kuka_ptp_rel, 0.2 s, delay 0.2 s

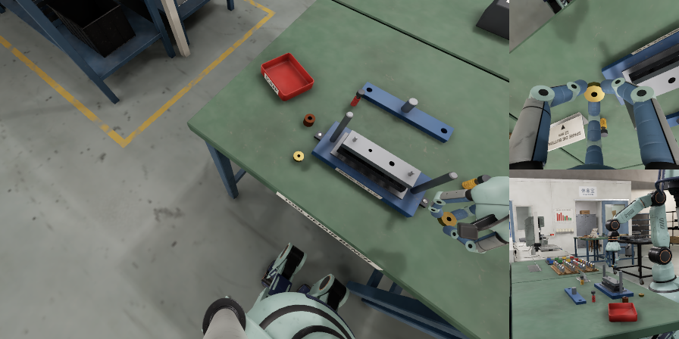R joints 1 -12 125 0 56 -31, 301 -6 120, 0 0 -100, 87 50 0, 21, tips 0 -19 146, 16 9 146, -16 9 146. Torso joints 160. Base. Camera 24 245 534, 28 23 -93, 62 -78 0

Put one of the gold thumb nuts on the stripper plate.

PTP_REL {A1 -4.53, A2 3.87, A3 -6.63, A4 -0.93, A5 2.85, A6 4.79}
GRIP(6.4)
